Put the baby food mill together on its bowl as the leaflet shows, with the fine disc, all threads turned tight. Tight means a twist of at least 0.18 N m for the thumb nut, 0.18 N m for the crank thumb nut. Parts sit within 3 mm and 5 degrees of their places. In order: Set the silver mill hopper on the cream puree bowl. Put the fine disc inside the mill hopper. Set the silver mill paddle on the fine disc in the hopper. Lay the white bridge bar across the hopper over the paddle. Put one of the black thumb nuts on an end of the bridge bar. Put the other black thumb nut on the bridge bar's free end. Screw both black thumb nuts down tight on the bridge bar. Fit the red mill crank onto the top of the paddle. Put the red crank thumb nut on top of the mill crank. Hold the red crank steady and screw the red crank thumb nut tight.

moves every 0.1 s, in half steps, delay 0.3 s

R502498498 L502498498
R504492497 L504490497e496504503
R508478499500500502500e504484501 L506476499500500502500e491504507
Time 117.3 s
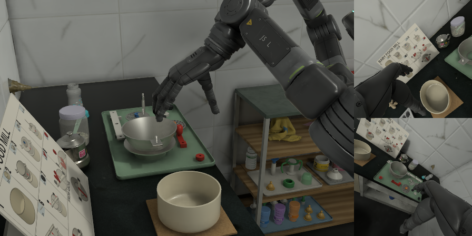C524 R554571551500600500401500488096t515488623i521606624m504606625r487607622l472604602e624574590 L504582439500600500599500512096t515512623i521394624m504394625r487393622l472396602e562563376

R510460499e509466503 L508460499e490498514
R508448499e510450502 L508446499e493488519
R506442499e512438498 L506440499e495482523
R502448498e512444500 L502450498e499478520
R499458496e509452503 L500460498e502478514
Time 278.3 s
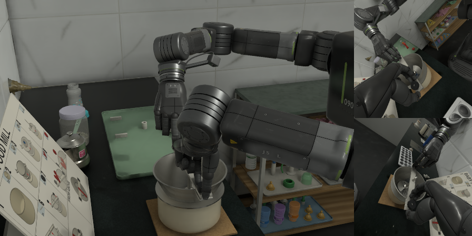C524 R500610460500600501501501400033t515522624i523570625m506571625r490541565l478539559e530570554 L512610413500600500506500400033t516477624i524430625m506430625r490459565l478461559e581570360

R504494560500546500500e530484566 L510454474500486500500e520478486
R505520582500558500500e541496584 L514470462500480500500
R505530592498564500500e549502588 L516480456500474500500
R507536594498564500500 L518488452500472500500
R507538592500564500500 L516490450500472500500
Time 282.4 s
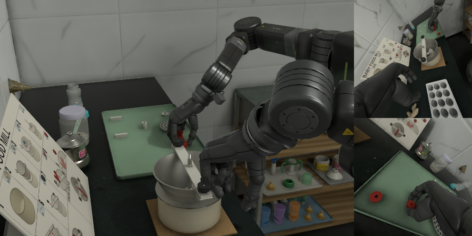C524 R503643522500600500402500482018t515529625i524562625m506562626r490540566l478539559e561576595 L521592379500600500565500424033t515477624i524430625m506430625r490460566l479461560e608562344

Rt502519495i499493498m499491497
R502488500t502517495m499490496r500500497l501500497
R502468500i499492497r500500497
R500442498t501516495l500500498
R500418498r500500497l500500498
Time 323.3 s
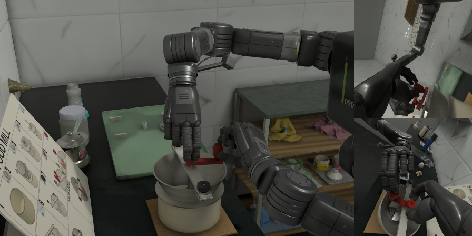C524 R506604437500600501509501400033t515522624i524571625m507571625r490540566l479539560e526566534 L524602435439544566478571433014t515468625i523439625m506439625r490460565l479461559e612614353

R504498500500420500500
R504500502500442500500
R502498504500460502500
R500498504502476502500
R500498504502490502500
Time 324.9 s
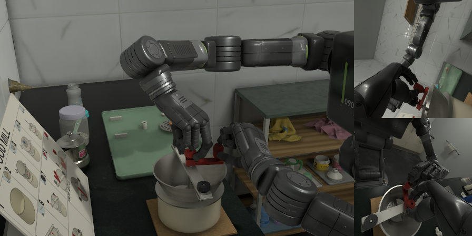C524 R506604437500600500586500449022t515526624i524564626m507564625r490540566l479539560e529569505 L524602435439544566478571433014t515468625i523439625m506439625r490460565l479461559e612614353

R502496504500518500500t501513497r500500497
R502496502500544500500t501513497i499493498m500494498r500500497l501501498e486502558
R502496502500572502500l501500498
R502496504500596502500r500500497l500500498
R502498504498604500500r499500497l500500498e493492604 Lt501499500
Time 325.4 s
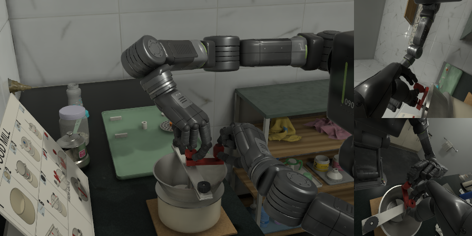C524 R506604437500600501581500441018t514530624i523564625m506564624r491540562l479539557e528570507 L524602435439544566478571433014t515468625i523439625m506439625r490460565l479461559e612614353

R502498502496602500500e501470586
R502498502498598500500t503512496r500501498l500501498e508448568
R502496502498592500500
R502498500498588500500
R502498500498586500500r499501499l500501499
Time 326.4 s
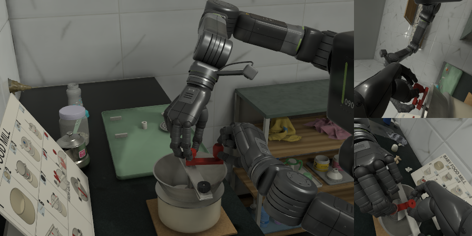C524 R506605437501600500435501424018t514530624i523563625m506564625r490541557l478541552e529553536 L524602435439544566478571433014t515468625i523439625m506439625r490460565l479461559e612615353

R502498502502612500500e517478396
R502498502502614500500e525478392
R502496502502614500500
R502496502502614500500 Lt500500501
R504500502502608498500
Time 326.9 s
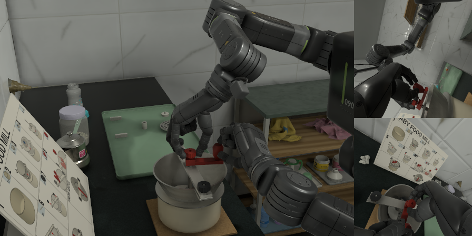C524 R506605437500600499401500511018t514530624i523563625m506564625r490542556l478541551e530549517 L524602435439544566478571433013t515467624i523439625m506439625r490460565l479461559e612615353

R504500502500590498500
R504498504500570498500e526510442 Lt500501500e498500500
R504498504500548498500e526492454
R504496502500532500500e522490466
R504496502500516500500
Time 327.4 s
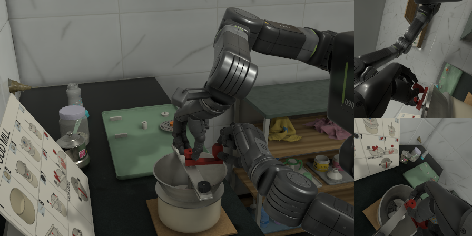C524 R505605437500600499449500586018t514530624i523563625m506564625r490542556l478541551e536552493 L524602435439544566478571433014t515467625i523439625m506439625r490460565l479461559e612614353

hold
hold
hold
hold
R502498502500502500500t502509498i499495499m500496499 Lt500499500
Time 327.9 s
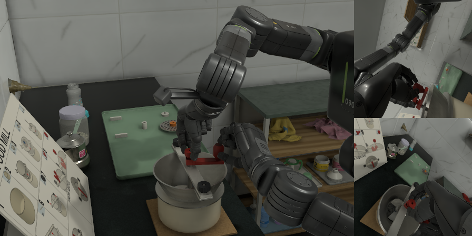C524 R506604437500600500467500595018t514530624i523563625m506564625r490542556l478541551e540551487 L524602435439544566478571433014t515468624i523439625m506439625r490460565l479461559e612614353

Rt501502500i500499500m500499500
R502498504500502500500t500499500i500501500m500501500
R502498504500496500500t500499500i500501500
R502498504500474500500t500498500i500502500m500502500
R502498502500446500500t500498500i500502500m500503500e476502542
R500498504500418500500t500495500i500505500m500505500r500499502l500499501
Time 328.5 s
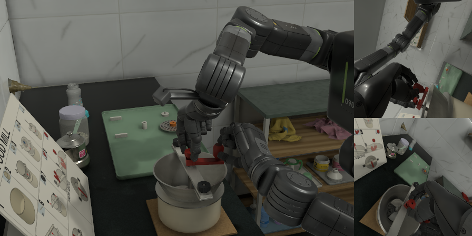C524 R506605437500600500468500595021t514528624i524564625m506565625r490542556l478541551e541551486 L524602435439544566478571433014t515468625i523439625m506439625r490460565l479461559e612614353

R500498504498398500500t501495500i500505500r500500504e465492584
R502496504498390500500m500503500r500499503l501498505
R502496502500388500500r500499506l500500504
R502496502500388500500l500499503
R502498502500388500500r500499504l500500502
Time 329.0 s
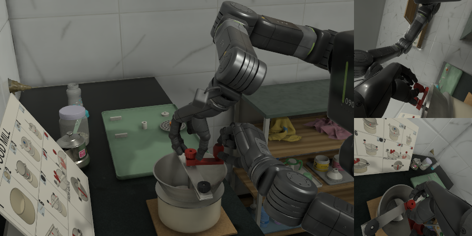C524 R506605437500600500416500555032t514523624i524570625m506570625r490542559l478540553e535550499 L524602435439544566478571433014t515467624i523439625m506439625r490460565l479461559e612614353

R502500502498388498500r500500502
R502498502498390498500r500500502l501500502
R500498504498396500500
R500498504498402500500l500500502
R500500502498406498500l500500501
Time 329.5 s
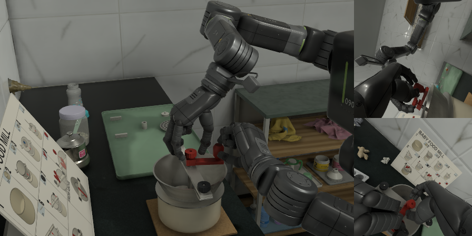C524 R506605437500600501406500466033t515522624i524571625m506571625r490540565l478540557e529552525 L524602435439544566478571433014t515467624i523439625m506439625r490460565l479461559e612614353

R500500500500410498500
R500500502500410498500e494534490
R500498502498410498500
R500498502498410500500e494530454
R502498500500404500500
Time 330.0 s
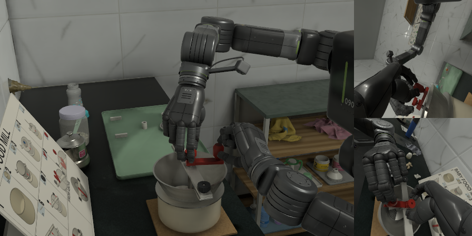C524 R506605437500600501476501403033t515522624i524571625m506571625r490540566l478539559e527563537 L524602435439544566478571433014t515467624i523439625m506439625r490460565l479461559e612614353

R502498500500396500500
R502500502500402500500
R502498502500420500500
R504498502500440500500
R504498504500460502500
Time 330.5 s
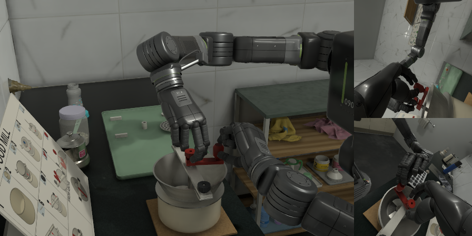C524 R506604437501600500559500419033t515522624i524571625m506571625r490540566l478539559e526570522 L524602435439544566478571433014t515467624i523439625m506439625r490460565l479461559e612614353

R502498504500476502500
hold
hold
hold
hold
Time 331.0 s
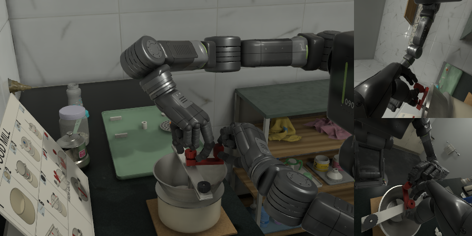C524 R506604437500600499586499450033t515522624i524571625m506571625r490540566l478539559e529570505 L524602435439544566478571433014t515467624i523439625m506439625r490460565l479461559e612614353

Rt500503500i500497500m500497500
R502498502500504500500t500508500i500495500m500495500
Rt500509500i500495500m500495500e500492504
R502498504t500504500i500495500m500495500
Rt500498500i500495500m500495500
Rt501503499i500499499m500499499
Rt501510498i499498499m500499499r500500498l501500498
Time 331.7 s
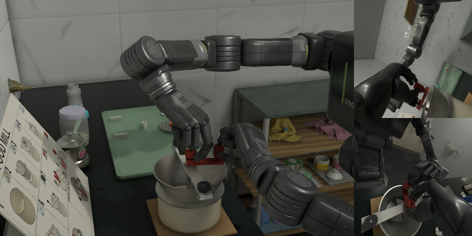C524 R506605437500600500586500449024t515528624i524566625m506567625r490540566l478539559e529569505 L524602435439544566478571433014t515467624i523439625m506439625r490460565l479461559e612614353

R502498502500504500500t502516496i499497499m500497498r500500497
R502498502500526500500t501514496i499496499r500500497l501500497
R502498502500554502500i499493498m500494498r500500497
R502498504500584502500r500500497l500500498
R502498504500602500500t502512497r500500497l500500498e489498608
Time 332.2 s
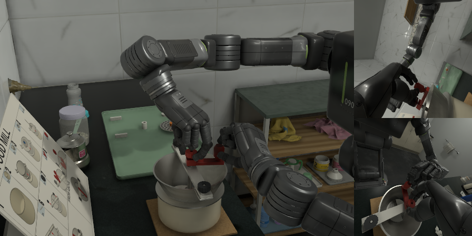C524 R506604437500600500584500446019t515530624i523565625m506564625r490540564l479539557e529569506 L524602435439544566478571433014t515467624i523439625m506439625r490460565l479461559e612614353

R502498504498604498500r500500497l500500498
R502498502498600500500e505460580
R502498502498594500500r500501497l500501498
R502498502498590500500 Lt500501500
R502498500498586500500e512440512
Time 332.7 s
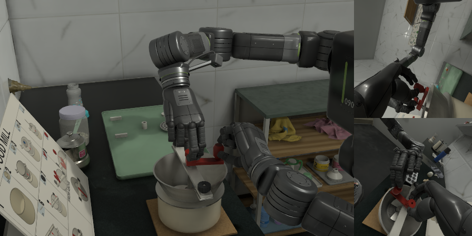C524 R506605437500600501519501402018t514530624i523564625m506564625r490540560l479540554e526569529 L524602435439544566478571433014t515467624i523439625m506439625r490460565l479461559e612614353

R502498502500586500500r500501499l500501499
R502498502500586500500e504472478
R502498500500592500500e498494458 Lt500499500
R502498500500602498500t503513496r499501499l500501499
R502498500500610500500
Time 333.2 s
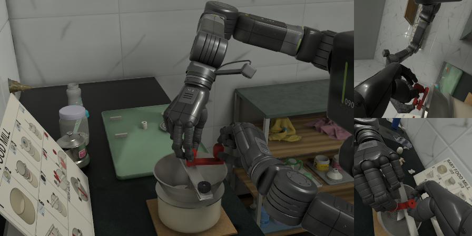C524 R506605437500600500443500418018t514530624i523564625m506564625r490541557l478541552e529554536 L524602435439544566478571433015t515468625i523439625m506439625r490460565l479461559e612614353

R502498500500614500500e513476400
R502498502502614500500e521476392
R502498502502614500500e527482392
R502496502502614500500
R502498502500614498500
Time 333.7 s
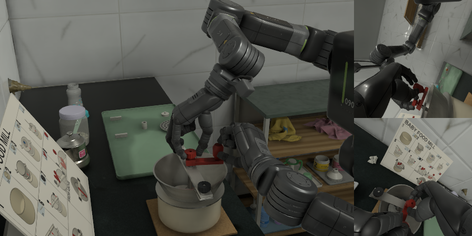C524 R506605437500600499400500499018t514530624i523564625m506564625r490542556l478542551e530550520 L524602435439544566478571433014t515468625i523439625m506439625r490460565l479461559e612614353

R504500504500602498500 Lt501500500
R504498504502582498500t504512497r500501500e526524432
R504498504502560498500e528502448
R504498502500542500500e526490462
R504496502500524500500
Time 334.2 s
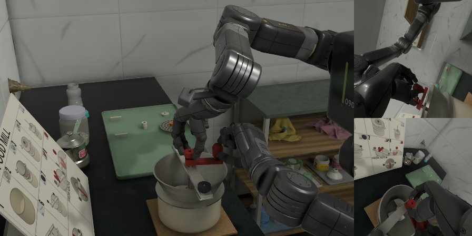C524 R506605437499600499443500582018t514530624i523564625m506564625r490542556l478542551e536551495 L524602435439544566478571433014t515468625i523439625m506439625r490460565l479461559e612614353

R504498502500510498500
Lt500499499
hold
hold
Lt499500500
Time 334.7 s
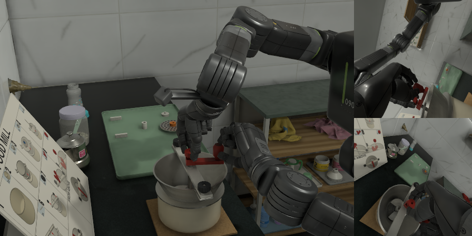C524 R506604437500600500467500594018t515530624i524564625m506564625r490543556l478542551e540551487 L524602435439544566478571433014t516468625i523439625m506439625r490460565l479461559e612614353

Rt501506498i500497499m500497499
R502498504500502500500t499500500i500499500m500499500
R502498504500504500500t500499500i500501500m500501500
Rt500499500i500502500m500502500e504498494
R502500502500486500500t501498500i500503500m500503500
R502498502500458500500t501498500i500503500m500503500e482500532
R500498504498430500500t500495500i500505500m500505500r500498503l501498502e468500558 L502500504
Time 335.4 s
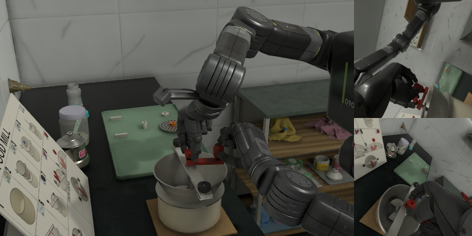C524 R506605437500600500469500595021t514528624i524565625m507565625r490543556l478542551e540551486 L524602435439544566478571433014t515468624i523439625m506439625r490460565l479461559e612614353

R500498504498408500500r500497504l500499502e465498574
R500498504500394500500r500498506l500499504 L500500504
R502496502500388500500t500498500l500499503e469500592 L500500502
R502494502498388500500l501498504
R502498504498388500500r500500502l501498503 L502502502
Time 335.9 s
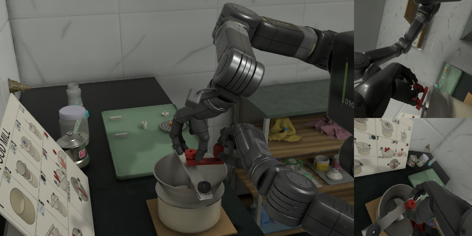C524 R506605437500600500429500571031t515524624i524570625m507570625r490541559l478541552e535550497 L524602435439544566478571433014t515468624i523439625m506439625r490460565l479461559e612615353

R502498504498388500500r500500502l501499503e483516600
R502500502500388500500r500500502
R502498502500392500500r500500502 L500500502
R500500504498398498500l500501501
R498498502498404498500e496536544 L502502502
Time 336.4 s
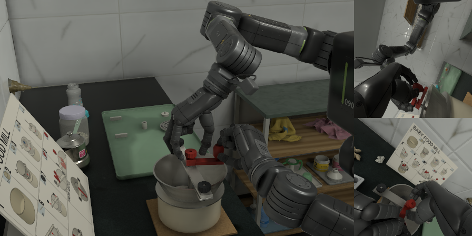C524 R506604437500600500406500466034t515522624i524571625m507571625r490540564l479538558e529552523 L524603435439544566478571433014t515468624i523439625m506438625r490460565l479461559e612615353

R498498502498410498500l500500501
R500498500498412498500 L502500502
R500502502500410498500e492542480
R500500502500408500500 L500500502m500501500
R500496502498408500500 L500502502
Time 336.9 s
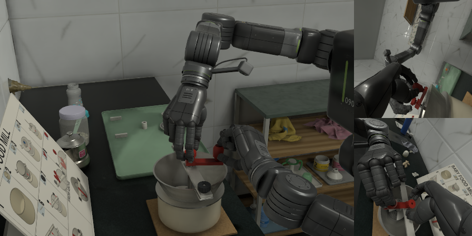C524 R506604437500600501468501405034t515522624i524571625m507571625r490540566l479539560e527561537 L524604435439544566478571433014t515468624i523439625m506438625r490460565l479461559e612615354

R502496500498400500500e499520420
R504500500500396500500 L502502502
R504498500500410500500
R502500502500430500500 Lm500502499
R500498504500452502500
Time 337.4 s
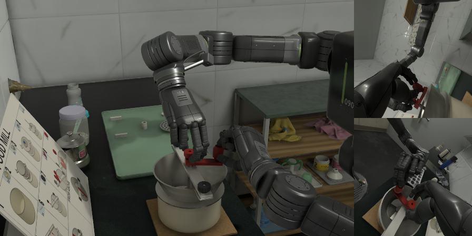C524 R506604437500600500552500414034t515522624i524571625m507571625r490540566l479539560e526570525 L524604436439544566478571433015t515468624i523439625m506438626r490460565l479461559e612615354

R500498504502468502500 L500500504m500503499
R502498504502484502500 Li501500500
hold
Lm500504499
R500498502500500500500
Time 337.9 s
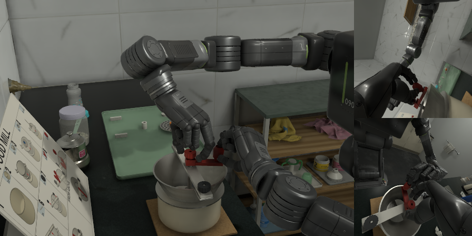C524 R506605437500600500586500450034t515522624i524571625m507571625r490540566l479539560e529569506 L524604435439544566478571433015t515468624i524438625m506437626r490460565l479461559e612616354

R500498502 Li499500500
hold
Lm500504499
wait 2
R500498504 Lm500505498
hold
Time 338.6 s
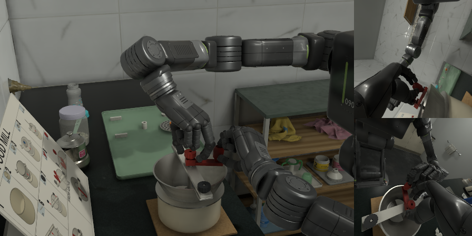C524 R506605437500600500587500451034t515522624i524571625m507571625r490540566l479539560e529569505 L524604435439543566478571433015t515468624i523438626m506438626r490460565l479461559e612616354

R500498502
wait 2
R500498502500502500500t500506500i500495500m500494500
Rt500511500i500490500m500490500
R500498502500502500500t500504500i499499500m500498500l500500499
R500498502500502500500t500499500i500499500m500499500l501500500
Ri500496500
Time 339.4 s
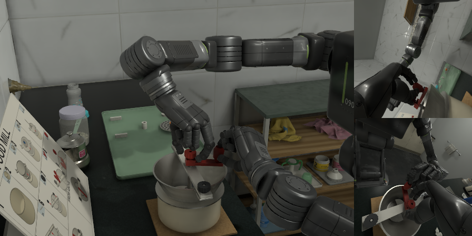C524 R506605437500600500587500450032t515523624i524570625m507570625r490540566l479539560e529569504 L524604435439543566477571433014t515468624i523438625m507438625r490460565l479461559e612616354

Rt501506499i500496500m500496499
Rt501513497i499494499m499494498r500500497l500500498
Rt501514497i499495498m499494498 Lm499505499
R502498502500518500500t501510497r500500497l501500497
R502498502500544500500i499494498r500500497l501501497e484504560
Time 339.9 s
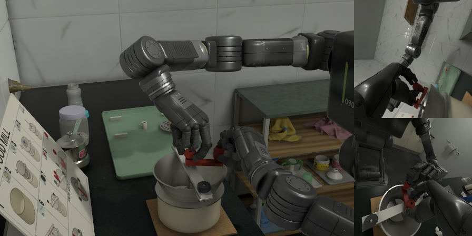C524 R505605437500600501586500449023t515527624i524564626m507565625r490540566l479539560e529569504 L524604435439543566477571433014t515468624i523438625m507438625r490460565l479461559e612616354

R500498504498572500500 Lm500504498
R500496504498594500500t501510498i499495499r500500497l500500498
R502496504498604500500t502512497i499494498m500495498r500500497l500500498e493490606 Lt500500501
R502498502498604500500t502513497i499493498m500494498l500500498e501466588
R502498502498598500500t502515496m500493498r500501497l500501498
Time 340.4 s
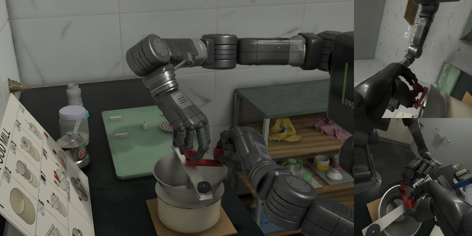C524 R505605437500600501568501426018t514530624i524563625m506563625r490540561l479540555e527570515 L524604435439543566477571433014t515468624i523438625m506439625r490460565l479461559e612616354

R502498502498592500500l500501498e510444544 Lm500503499
R502498500500588500500
R500498500500586500500r500501499l500501499
R500498500500586500500e508460486 Lm501503499
R502498502500590500500e500486470 Lt501500499
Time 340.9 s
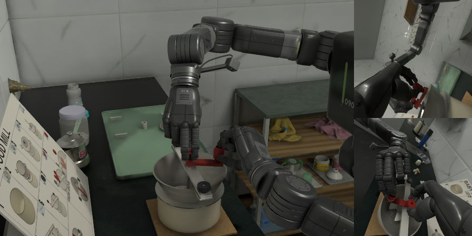C524 R506605437500600501484501401018t514530624i524563625m506563625r490541557l479540552e527561536 L524604436439544566478571433014t515468625i523438626m506439625r490460565l479461559e612616354

R502498502500598500500t503515496r499502499 Lm501502499
R500498500500608500500 L500502502
R500498500500612500500 Li500501500
R500498500500614500500e517478400 Lm499503499
R500498502502614500500e525478394
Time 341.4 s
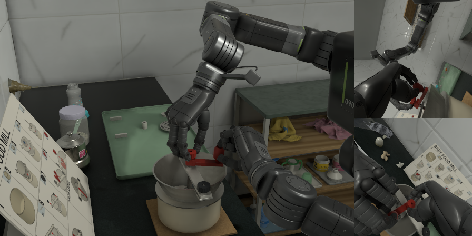C524 R506605437501600500417501444018t513530624i524563625m506562625r490542556l478541551e528553531 L524604435439544566478571433014t515468624i523438626m507439625r490460565l479461559e612616354

R500498502502614500500
R502498502502614500500t506516495 Lt499500500m500503499
R502498502500608498500
R504498502500592498500
R502498502500572498500e530510438 L502500506
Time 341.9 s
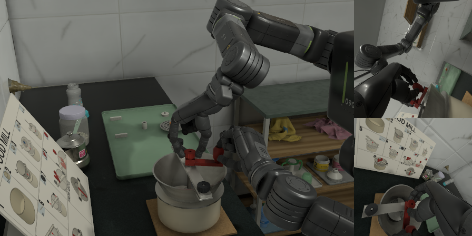C524 R505605437500600499409500541018t512529624i524562625m506563625r490543556l478541551e533548506 L524604435439543566478571433014t515468624i524439626m506439625r490460565l479461559e612616354

R502498502500550498500e528492452
R502496502500532498500e524488470 Li500501499
R504498502500516498500 L502502504m501502500
Lt501500501i500499500
R502496502t507515496m500492496
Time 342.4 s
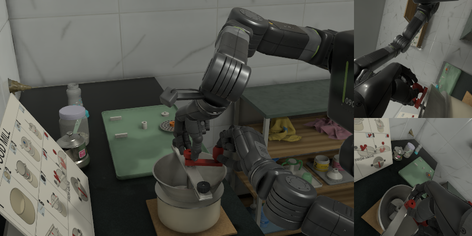C524 R505605437499600500460500592017t513530624i524562625m506563625r490543556l478541551e539552488 L524604435439543566478571433014t515468624i524439626m506439625r490460565l479461559e612615354

Lm500503499
Rt505510498i499495499m500494498
R502498502500504500500t501503500i500499500m500498500 Lt500500499
Rt499500500i500501500m500501501
Rt499499500m500501500 Lt500499499
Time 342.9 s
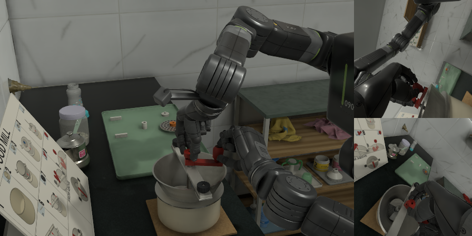C524 R505605437499600500467500594017t513530624i524563625m506563625r490543556l478541551e541551486 L524604435439543566478571433015t515468625i524439625m507438626r490460565l479461559e612616353

Rt500499500i500502500m500502500
Rt500498500i500503500m500503500
Rt501494500i500506500m500507500r500499502l500500502 L500498502
Rt502495500r500498504
Rm500503499r500499503l501498505
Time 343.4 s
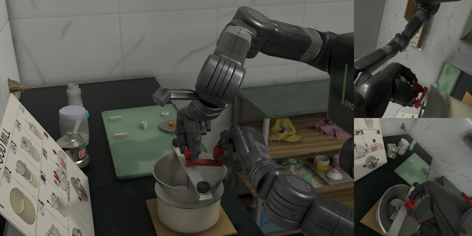C524 R505605437500600500468500595022t512528624i524565625m506566626r490543556l478541551e541551486 L524604435439543566478571433015t515468624i523438625m507438626r490460565l479461559e612616353

Rr500499506l500499503
Rt501499500i499501500l501498504 Lm499504498
Rt501505500i499496500m500496500r500499506l501499504
R500496504500502500500i500494500m500491500 Lt500500501m499504499
R500496506500504500500t500505500i500495500m500491500r500500502
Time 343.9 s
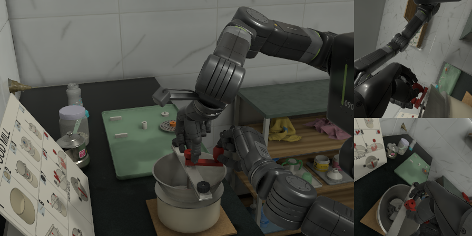C524 R505605437500600500468500595033t514523624i524570625m506571625r490541560l478540555e541551486 L524604435439544566478571433014t515468624i523438625m507438625r490460565l479461559e612616353

Rt500505500i500495500m500495500e506492498 Lm500503499
Rt500501500i500499500m500500499
Rt500505498i500498499m500498499r500500499
Rt501509497i499497499m500496498r500500497l500500498
Rt501511497i499496499m500495498l501500497 Lm501502499
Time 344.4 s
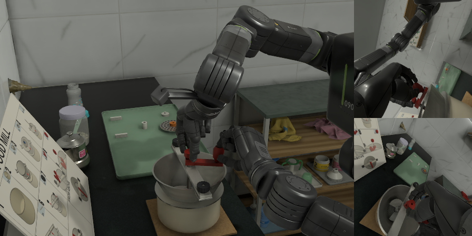C524 R505604437500600500470500595021t515528625i524564625m506564626r490540566l479539559e541551486 L524604435439544566478571433014t515468625i523438625m506439625r490460565l479461559e612616353

R502498504500504500500m500494498r500500497 Lt500500499
R502498504500520500500i500496499r500500497l501501497e512502484
R502498504500532500500r500500497e524496466
R502498502500536500500r500500497l500500498e530498460
R502498502500532500500r500501497l500500498e532500460
R502498502498522500500
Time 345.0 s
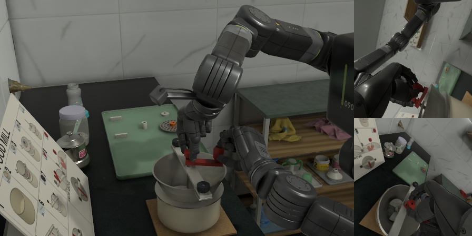C524 R505605437500600500475500597019t515529624i523563625m507563625r490540562l479539556e542551484 L524604435439544566478571433014t515468624i524438625m507439625r490460565l479461559e612616353

R502496502498512500500r500501497l500501498 Lm499502500
Rt503510498e506502492
Rt503512497i499496499m499493498r500501498 Lm499501500
Rt503510498m499494498l500501499 Lm500501500
Rt503511497m499493497r500501499
